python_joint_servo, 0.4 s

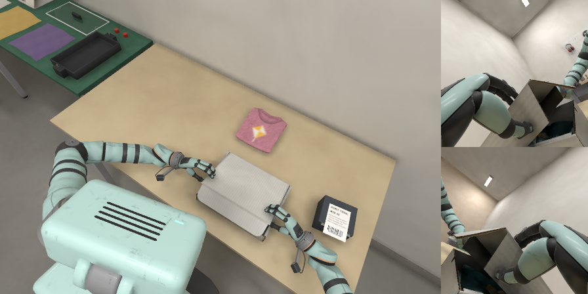R joints 42 65 -59 96 -3 57 50, 448 -132 912, 0 90 -44, 30 42 85, 40, tips 13 13 105, 17 66 106, 4 66 105. L joints 42 65 -60 101 1 50 48, 444 115 912, 4 -89 -46, -31 43 -85, 40, tips 12 -13 104, 18 -66 105, 3 -65 105. Torso joints 218. Base. Camera 104 -119 1745, 48 27 -84, 56 -82 5
right.servo_j([0.732, 1.134, -1.033, 1.682, -0.055, 1.003, 0.877])
right.gripper.move(0.040)
right.move_thumb(0.013, 0.013, 0.105)
right.move_index(0.017, 0.066, 0.106)
right.move_middle(0.004, 0.066, 0.105)
left.servo_j([0.728, 1.136, -1.042, 1.758, 0.025, 0.875, 0.845])
left.gripper.move(0.040)
left.move_thumb(0.012, -0.013, 0.104)
left.move_index(0.018, -0.066, 0.105)
left.move_middle(0.003, -0.065, 0.105)
torso.move(0.218)
base.move(0.000, 0.000, 0.000)

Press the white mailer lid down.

right.servo_j([0.729, 1.141, -1.032, 1.672, -0.060, 1.024, 0.873])
right.gripper.move(0.037)
right.move_thumb(0.012, 0.014, 0.104)
right.move_index(0.018, 0.064, 0.105)
left.servo_j([0.728, 1.140, -1.042, 1.758, 0.025, 0.878, 0.847])
left.move_thumb(0.013, -0.014, 0.104)
left.move_index(0.018, -0.065, 0.105)
